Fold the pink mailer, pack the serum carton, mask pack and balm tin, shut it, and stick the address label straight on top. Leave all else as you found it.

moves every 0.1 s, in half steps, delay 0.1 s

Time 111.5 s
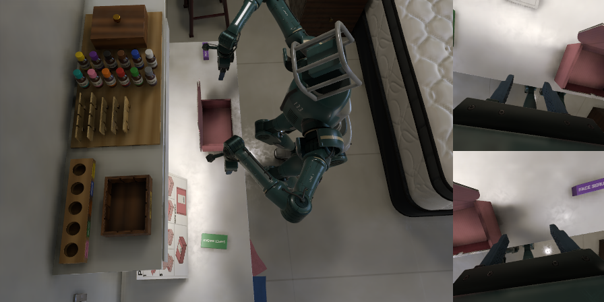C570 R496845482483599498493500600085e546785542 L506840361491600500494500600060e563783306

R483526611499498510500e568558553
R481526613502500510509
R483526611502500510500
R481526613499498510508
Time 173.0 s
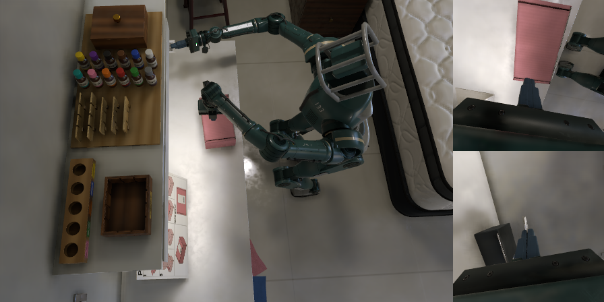C570 R440836503406500467500400500000e564835541 L490830409500600500600500506000e546781358

R577500403
R576498401
R576500401
R576498401500498500500
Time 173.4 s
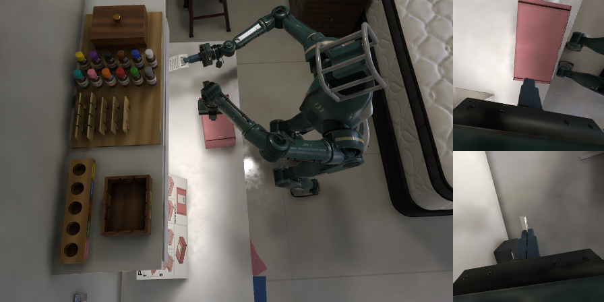C570 R457836483406500466500400500000e569830546 L490830409500600500600500506000e546781358

R575500403
R575498403
R576500401500498500500e470516473
R576498404e464518465
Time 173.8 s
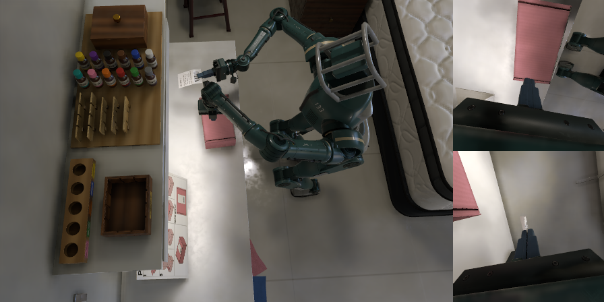C570 R473836462406500466500400500000e566832544 L490830409500600500600500506000e546781358

R577498403e458524457
R576498404e453532444
R573500404e450536433
R573502407500498500500e452538422
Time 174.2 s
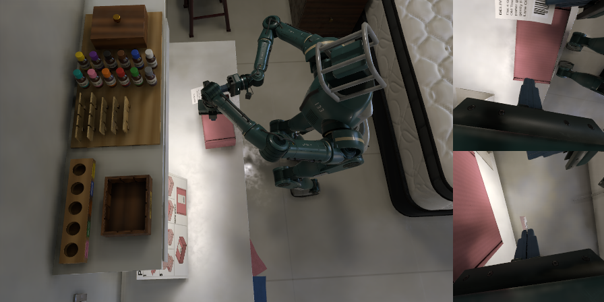C570 R489835442406500465500400500000e558837535 L490830409500600500600500506000e546781358

R567508415e461540421
R545530444e482540443
R520550475e503534476
R505562494501500493500e511526494
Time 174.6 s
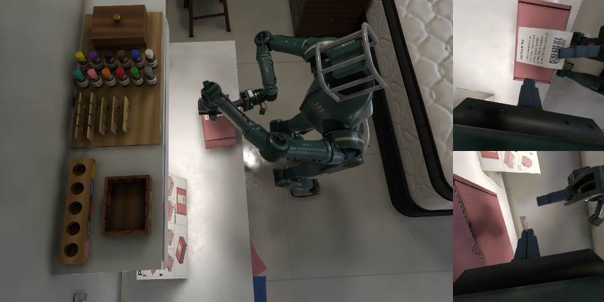C570 R503838425407500464500400500000e550845520 L490830409500600500600500506000e546781358

R501558499502500486500e508514500
R500548500503500479500
R500538500506500473500
R500522500503500479500
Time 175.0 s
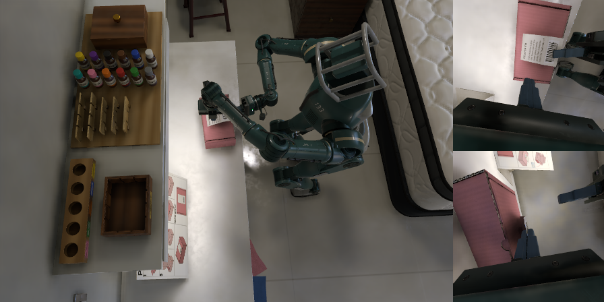C570 R503849425407507465493400499000e552849519 L490830409500600500600500506000e546781358

hold
hold
hold
hold
R496500499500498500500 L490528517500496500500
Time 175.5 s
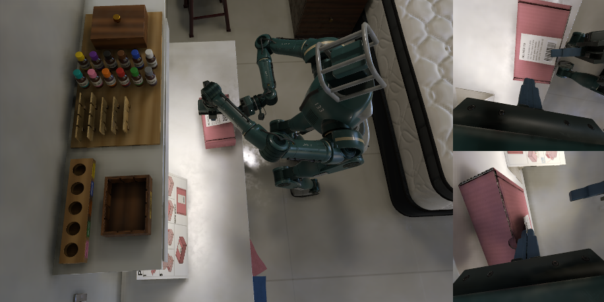C570 R503853424408518465481402497000e551849519 L490830409500600500600500506000e546781358

R494502497 L478558536500492500500e484528542
R493502499500498500500 L472572545499490499500e483538552
L475568545500490500500e483540552
R500498500 L478568539500490500500e487542547
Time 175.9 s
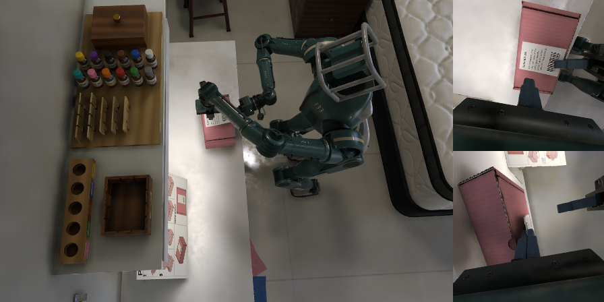C570 R503853424409519464481402497000e551848519 L487838413500600500600500509000e543786365

L482566532500492500500
L488560519
L496554507
L499538501
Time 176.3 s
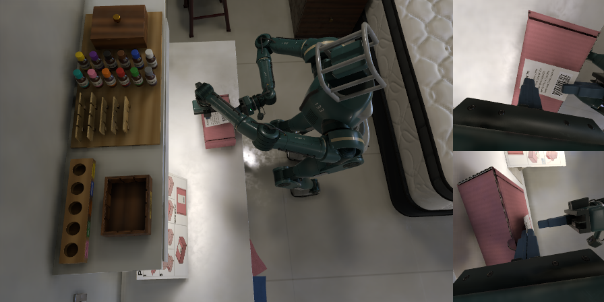C570 R502853424409518464481402497000e551848519 L483852421501600500599499515000e540795373

L500526500
L500512500
hold
hold
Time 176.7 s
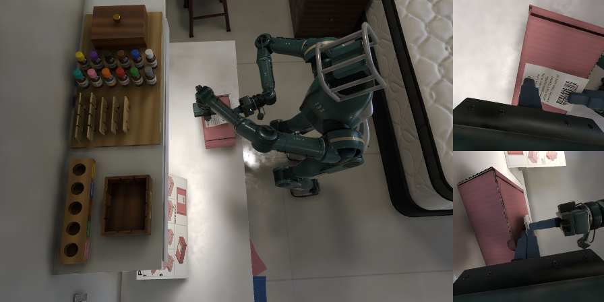C570 R502853424409518464481402497000e551848519 L483858422500600500599500515000e540797373

R500498500500500500510
R504496501 L500506500
R522492509
R543490518
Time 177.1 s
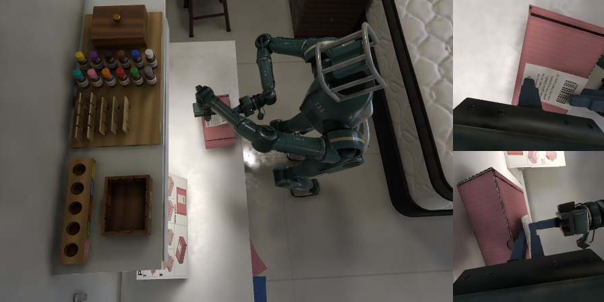C570 R502853424409518464481402497010e551848519 L483858422500600500599500515000e540797373

R548486530
R533482538501500499511 L499504499
R505470554 L501496499
R483462569500500500512e532446569 L507488498
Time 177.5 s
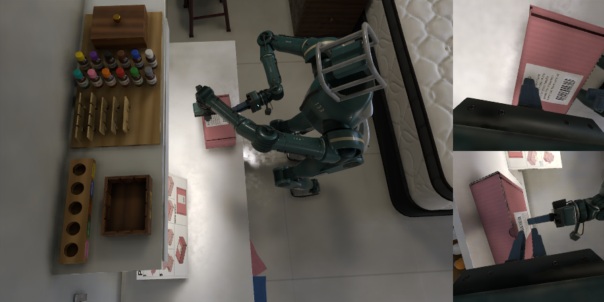C570 R511849430409519463481402497019e555847524 L483858422500600500599500515000e540797373

R473456578 L523490502
R470454581500500500510 L533498506e506476476
R468456579 L526508504
R470456581500500500510 L510514501
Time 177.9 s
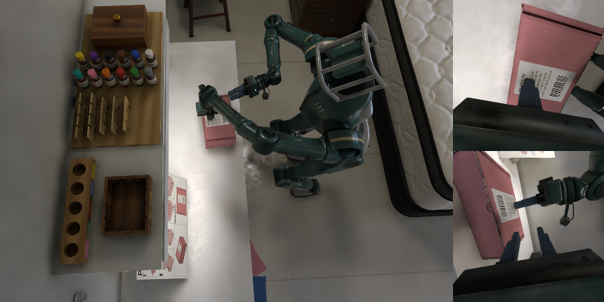C570 R506841445409519463481402496040e563835540 L487857422500600500599500515000e540794370

R470456581
R472458575
R481474548 L501496501
R492490517 L507488501
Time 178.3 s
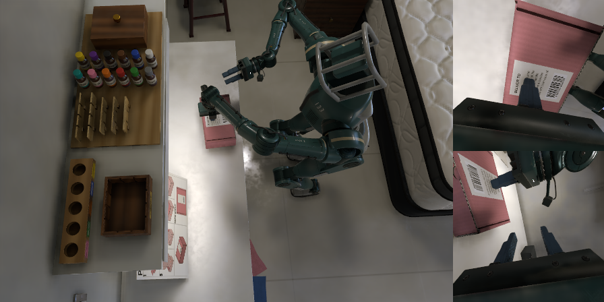C570 R500831462409519463481402496050e578824552 L488859422500600500599500515000e540794369

L523488505
L534498504
L524510503
L509516502
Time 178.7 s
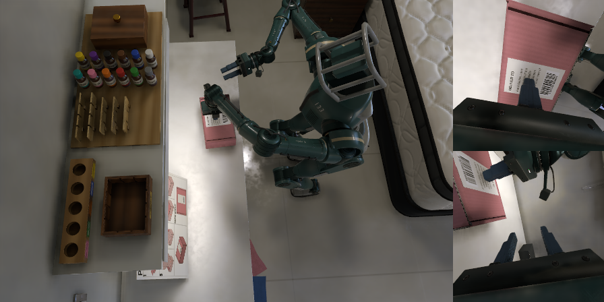C570 R500830464409519463481402496050e580823553 L493857423500600500599500515000e541792366

R500502500 L501512501
hold
L503494500
L510484501
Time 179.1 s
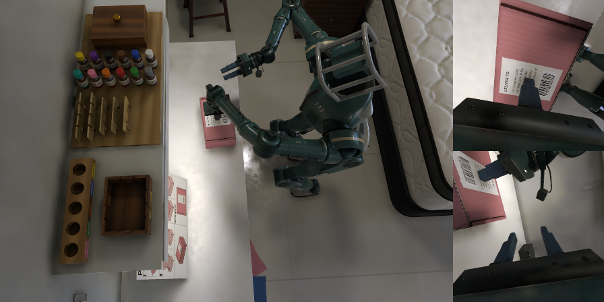C570 R500830464409519463481402496050e580823553 L494859423500600500599500515000e541792366

L521486503
L533498506
L524512503e504490493
L510518501
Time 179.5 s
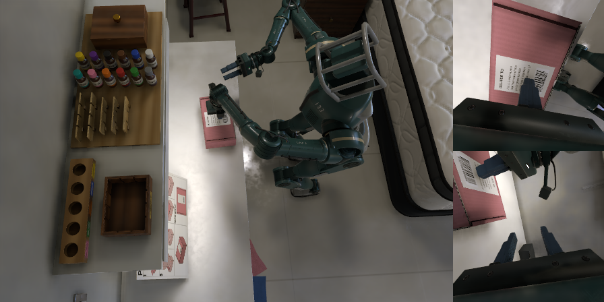C570 R500830464409519463481402496050e580823553 L498857424500600500599500515000e542790364

L501514501
L500504500
L503492500
L507482501
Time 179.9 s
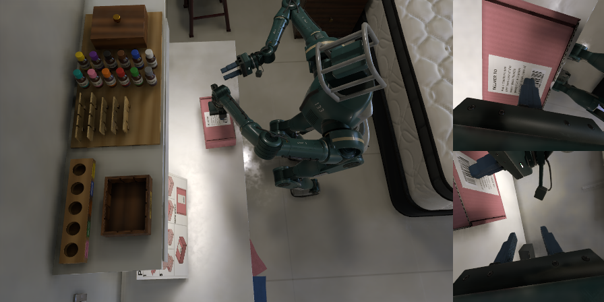C570 R500830464409519463481402496050e580823553 L499859424500600500599500515000e542790363

L521484503
L533498506
L526512504
L510518501
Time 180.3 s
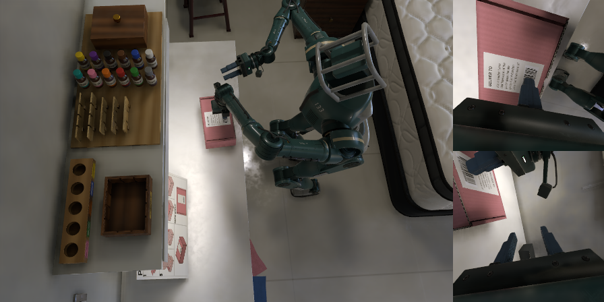C570 R500830464409519463481402496050e580823553 L502857424501600500599499515000e543788362

L501516501500500500500
hold
L500502500
hold
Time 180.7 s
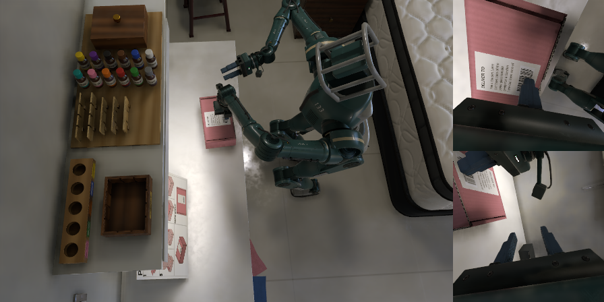C570 R500830464409519463481402496050e580823553 L505860425500600500599500515000e542789361

hold
L497466497500500500510
L493432493500500500518e513466498
L487418485
L482428478500500500522
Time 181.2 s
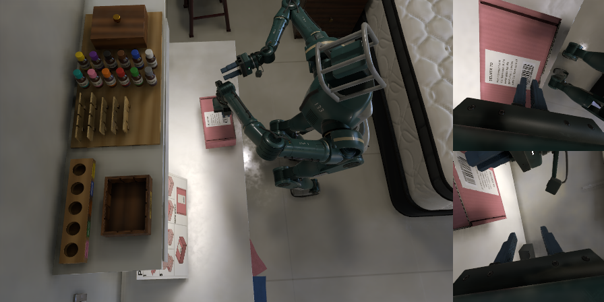C570 R500830464409519463481402496050e580823553 L503851424500600500599500516015e544786361

L478434474
L476432473500500500519
L476432473e510476501
L476434476500500500518e510476507
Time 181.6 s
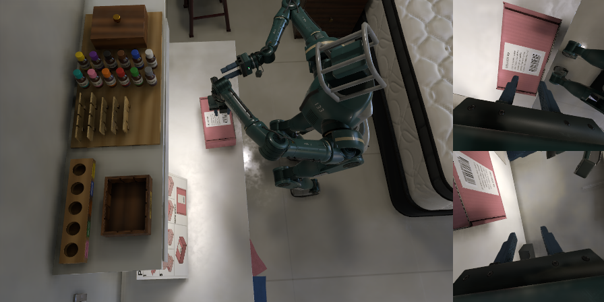C570 R500830464409519463481402496050e580823553 L499836418500600500599500516046e546781359

L476436476
L479442478500500500505
L487462485
L495484493
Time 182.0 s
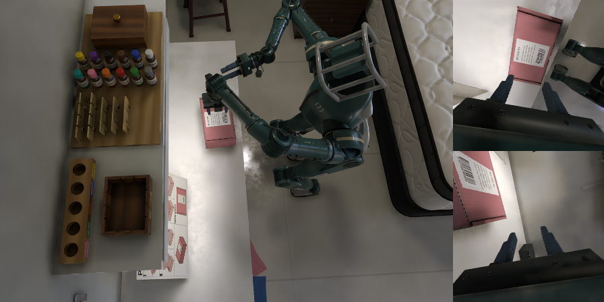C570 R500830464409519463481402496050e580823553 L494823413500600501599500516060e548777361

L499498499
hold
hold
hold
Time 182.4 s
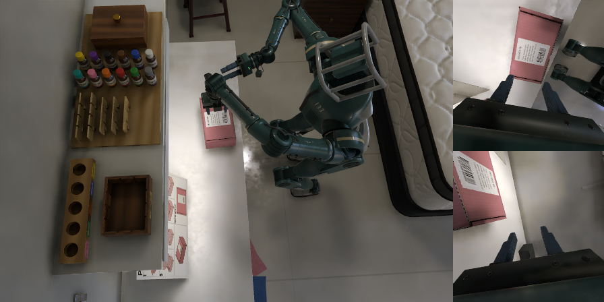C570 R500830464409519463481402496050e580823553 L494822413500600500599500516060e548776361

hold
hold
hold
hold
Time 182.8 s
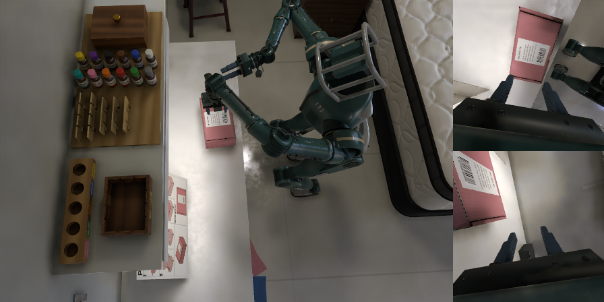C570 R500830464409519463481402496050e580823553 L494822413500600500599500516060e548776361

hold
hold
hold
hold
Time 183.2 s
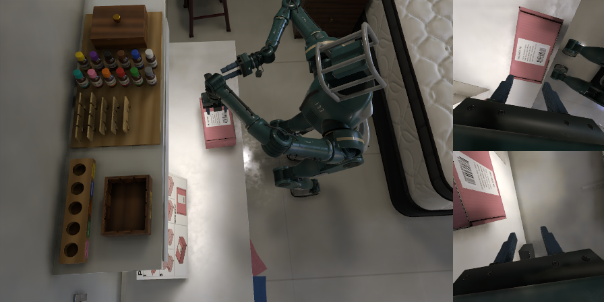C570 R500830464409519463481402496050e580823553 L494822413500600500599500516060e548776361

done
